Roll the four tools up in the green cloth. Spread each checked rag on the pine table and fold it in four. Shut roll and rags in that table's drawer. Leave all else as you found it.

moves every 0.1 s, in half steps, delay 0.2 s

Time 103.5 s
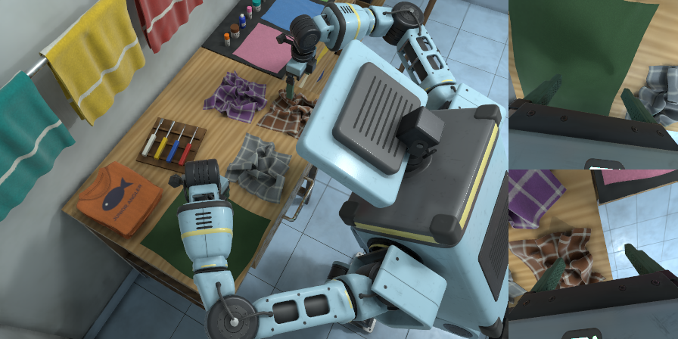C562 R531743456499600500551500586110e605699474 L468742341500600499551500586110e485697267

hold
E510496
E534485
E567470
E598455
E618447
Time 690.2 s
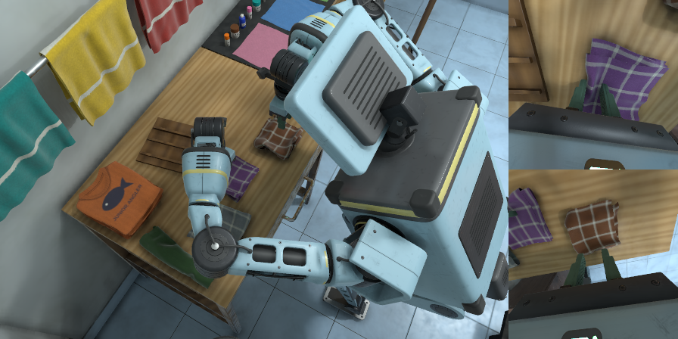C562 R517725405500600500548500588031e568678462 L467754379500600500588500453021e474702303

L490502503
L492502502500500500495
L498500501
L500500500501500502497
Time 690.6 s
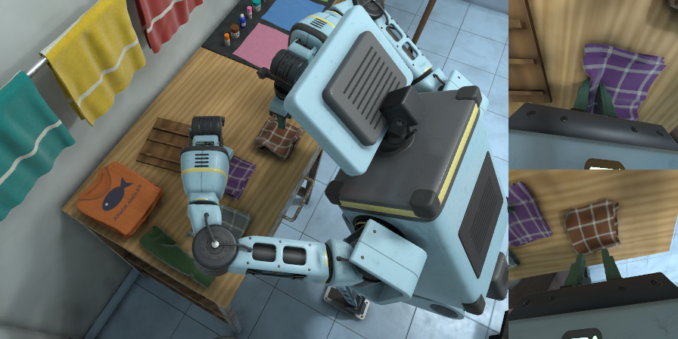C562 R517725405500600500548500588031e568678462 L466754380501600500588499452012e474702303

L500498500
L500498500500500500497
L500498500
L498498501500500500497
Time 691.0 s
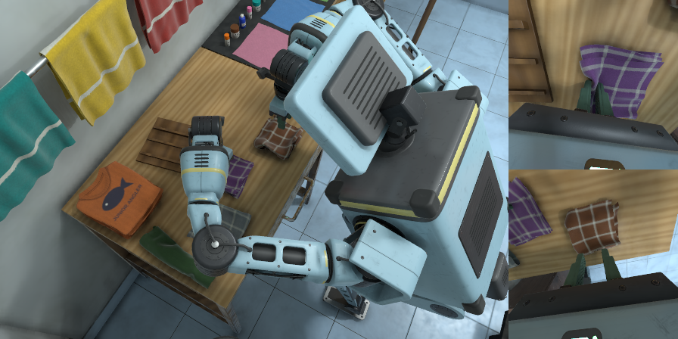C562 R517725405500600500548500588031e568678462 L466753380500600500588500452005e474702303

hold
hold
hold
hold
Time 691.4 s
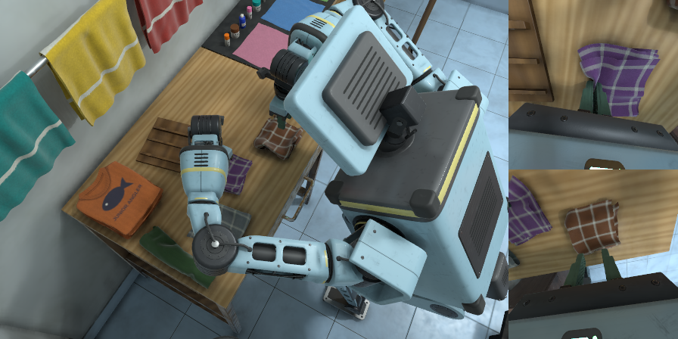C562 R517725405500600500548500588031e568678462 L466753380500600500588500452004e475702303

L502496499500500500505
L503488498
L504478495e502482496
L504470495
L506462494
L508460493
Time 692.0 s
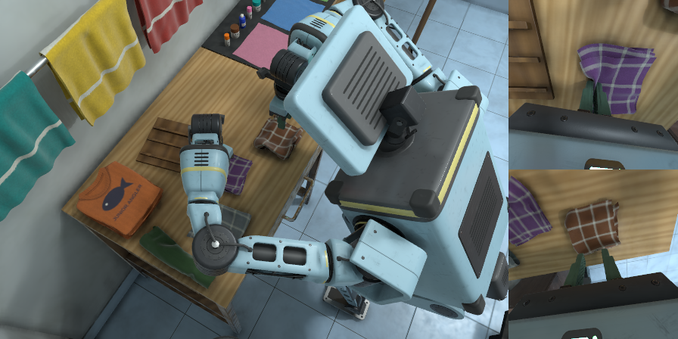C562 R517725405500600500548500588031e568678462 L466750379500600500588500452004e475699303

L508458493
L508460493
L509460492500496500500
L512462488500492500500
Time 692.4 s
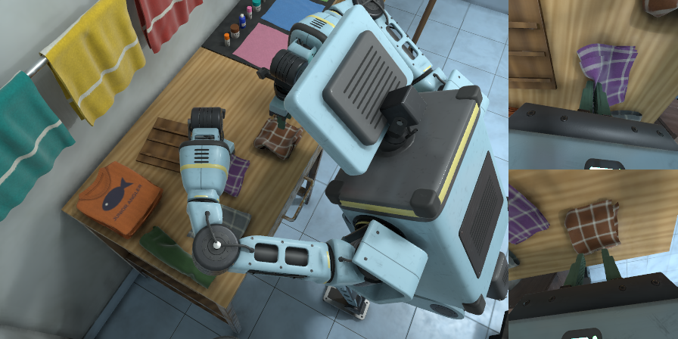C562 R517725405500600500548500588031e568678462 L468741378500600500588500452004e476695302

L514462485500492500500
L515460482499492498500e506476487
L515460482499492498500e507472489
L514462480498490501500
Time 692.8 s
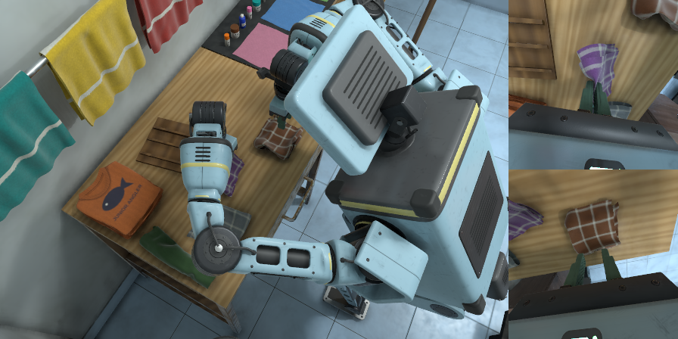C562 R517725405500600500548500588031e568678462 L470732375500600501590500457004e477691299

L515464477500490500500
L515470477499490498500
L511472475500486500500
L509476472500480500500
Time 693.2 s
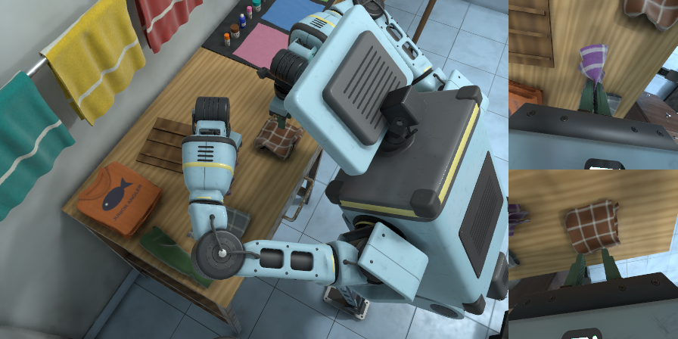C562 R517725405500600500548500588031e568678462 L474723370500600500594500465004e478687296

L507478465500478500500
L507478461500478500500
L506480464499478498500
L504484467499476498500
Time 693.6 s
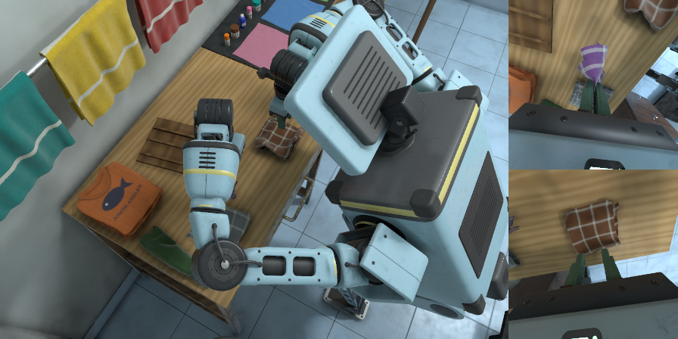C562 R517725405500600500548500588031e568678462 L476719364500600500597500478004e479685289

L504488475500476500500
L502492483500480500500
L499496491500488500500
hold
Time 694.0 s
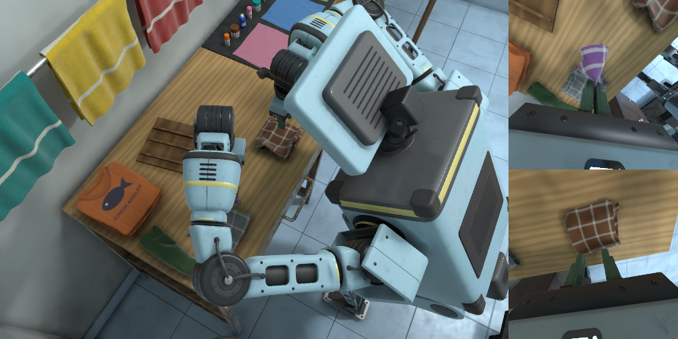C562 R517725405500600500548500588031e568678462 L477716357500600500600500495004e480684284

hold
hold
hold
hold
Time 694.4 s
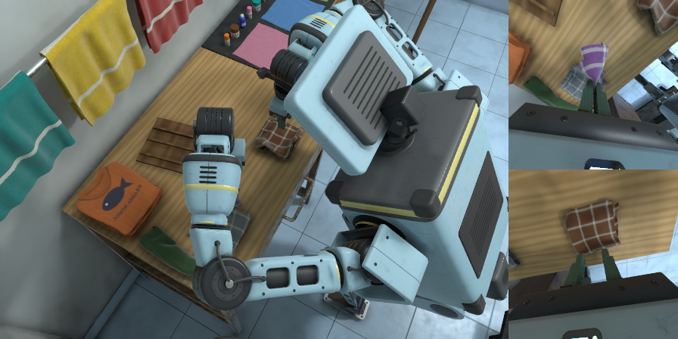C562 R517725405500600500548500588031e568678462 L477715357500600500600500498004e480684284

hold
hold
hold
hold
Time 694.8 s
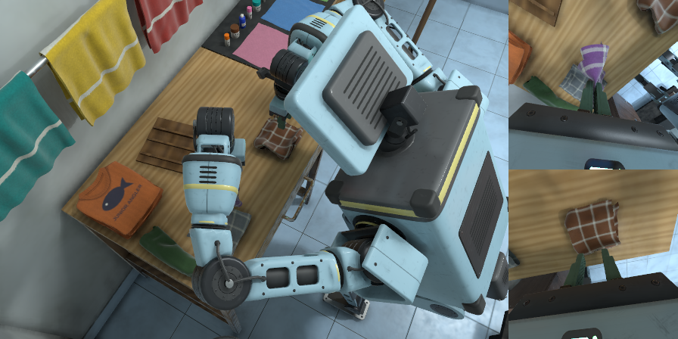C562 R517725405500600500548500588031e568678462 L477715357500600500600500498004e480684284

hold
R499494498e494510501 L502494499
R501482497501500502500e489516504 L502480499e493508509
R502468499e489510502 L502466499e489512516
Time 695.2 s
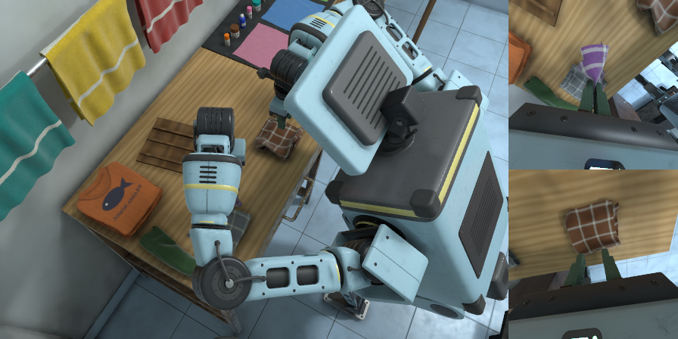C562 R517725405500600500548500588031e567679463 L477715357500600500600500498004e480684284

R500456500e490502499 L500458500500498500500e491504519
R500448500e490494494 L500446500e495490519
R500452500e494486494 L500452500e499476514
R500460500e497482495 L500462500e503468505
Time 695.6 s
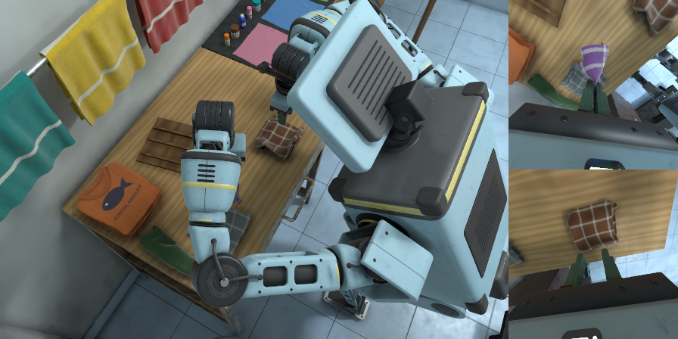C562 R517715405499600500548500588031e565679462 L477705357500600501600500499004e479684288

R500460500e497482495 L500460500e505462501
R500464500e497482495 L500462500e504462500
R500460500e496480493 L500460500e504460500
R500456500e496478493 L500458500e506456499
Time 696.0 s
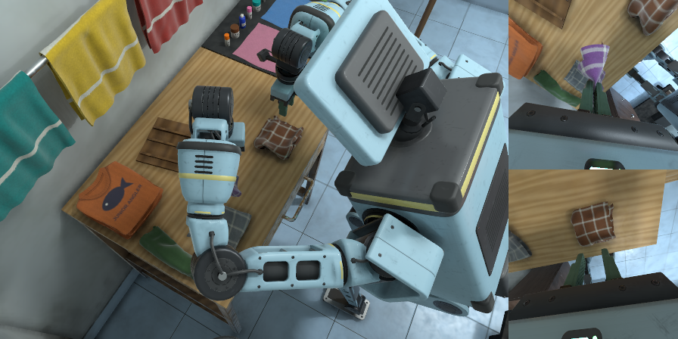C562 R517707405499600500548500588031e565675461 L477697357500600500600500499004e480677288

R498458501e496478493 L500458500e506456499
R500464500e496484493 L498462501e504458500
R500474500e494490494 L498472501e505464497
R498486501e494506494 Le502480496
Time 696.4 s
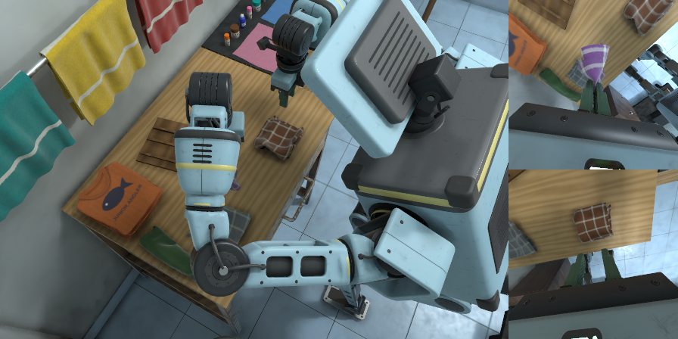C562 R517697405499600500548500588031e564670460 L477687357500600500600500499004e481667288

R498498501499500498500e491512493
hold
hold
L500496500500500500500
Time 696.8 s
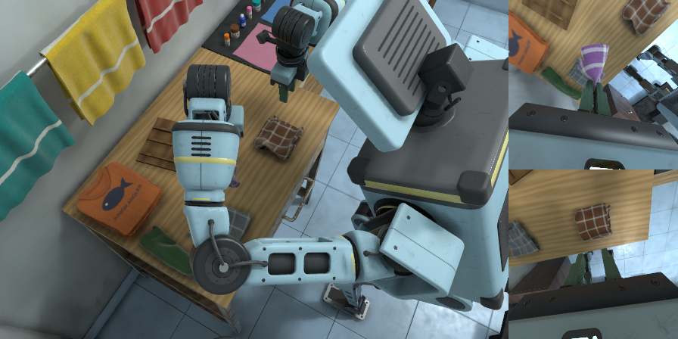C562 R517696405500600500548500588031e563672459 L477686357500600500600500499004e481665288

hold
hold
hold
hold
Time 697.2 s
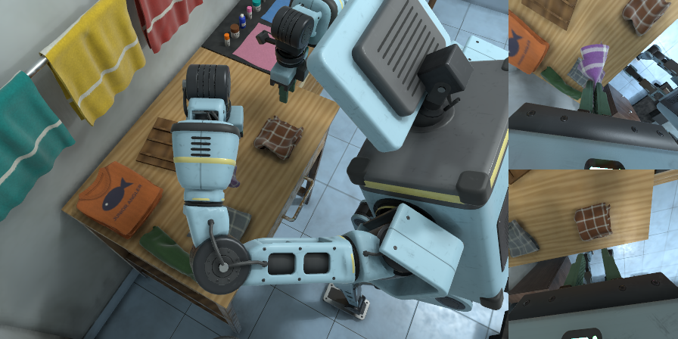C562 R517696405500600500548500588031e563672459 L477685357500600500600500499004e481665288

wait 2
B498500500
B491503501
B479507502
B465510504
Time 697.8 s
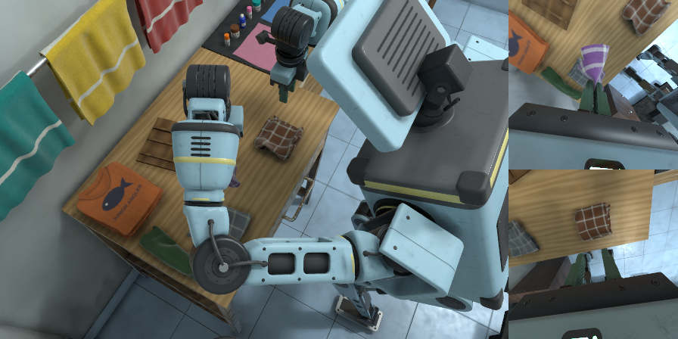C562 R517696405500600500548500588031e564672458 L477686356500600500600500499004e482665287

B454513505
B447515506
B443517506
B443517506
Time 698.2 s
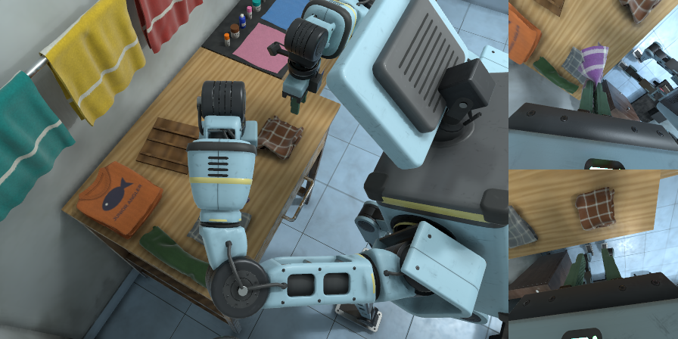C562 R528696391500600500547500589031e575672443 L489685342500600500600500500004e496665271

B446515505
B453513505
B463511504
B475508503
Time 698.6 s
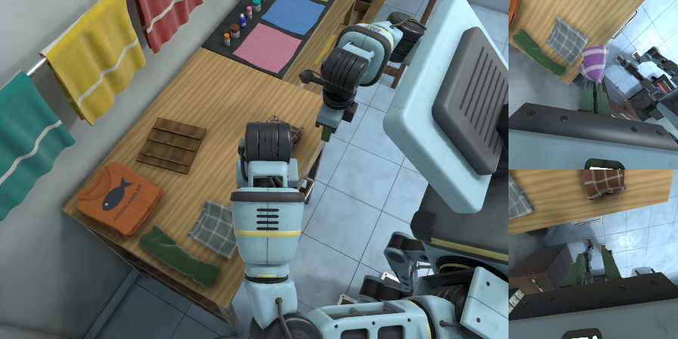C562 R545695371500600500545500589031e591672424 L506685321500600500600500502004e515665251

B488504501
hold
hold
hold
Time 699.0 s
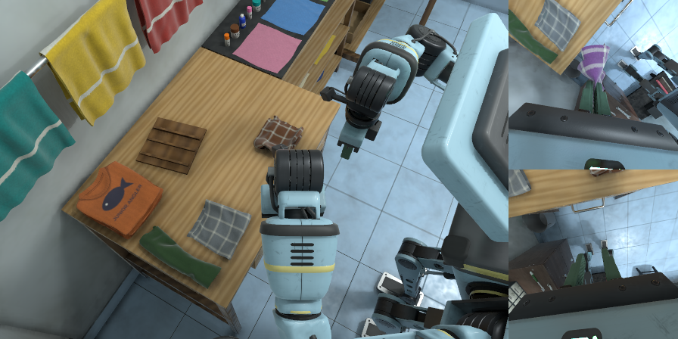C562 R552695363500600500544500590031e595672419 L513685313500600500600500503004e520665245

hold
hold
hold
hold
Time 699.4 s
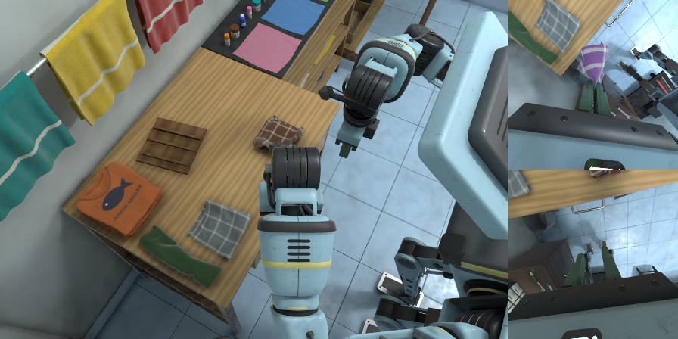C562 R551696364500600500544500590031e595672419 L513685314500600500600500503004e520665245

hold
hold
hold
hold
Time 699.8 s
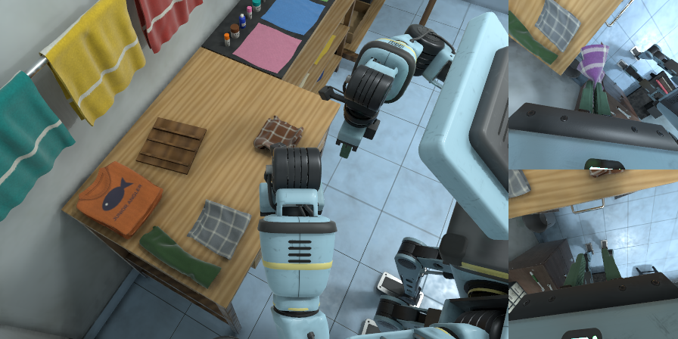C562 R551696364500600500544500590031e595672419 L513685314500600500600500503004e520665245

hold
hold
R499504503506488506500e506488506
R498510505510476510500e511476508
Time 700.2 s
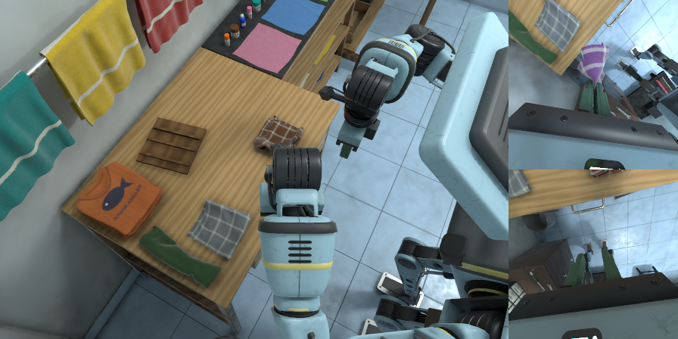C562 R551696364500600500544500590031e595672419 L513685314500600500600500503004e520665245

R501518506511472512500e516474512
R502526508511472512500e515490515
R504532512511474512500
R504538512511474512500
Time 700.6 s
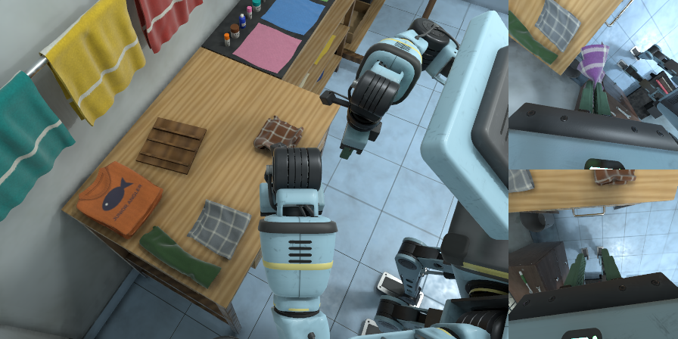C562 R551699365492599507529496596031e598668422 L513685314500600500600500503004e520665245

R505544513511472512500
R507550512513472511500
R507554512511472512500
R507558512511472512500
